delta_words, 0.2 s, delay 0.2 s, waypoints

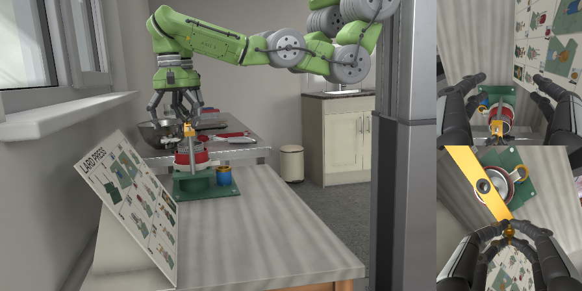R -105 126 1064, 0 100 0, 91 0 -41, 0, tips 18 -6 145, 18 7 145, -18 7 146, -18 -6 146. L -123 121 884, 0 100 0, -99 0 -10, 80, tips 18 48 146, 18 -48 146, -18 -48 147, -18 48 147. Base. Camera 399, -2 21 98, 100 7 0

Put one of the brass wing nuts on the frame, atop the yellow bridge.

R down 2 tipaway 0t500529480i500460468m500457466r500543466 L away 1 tipaway 0 open 1t500500500i500499500m500499500r500501500 B500500500
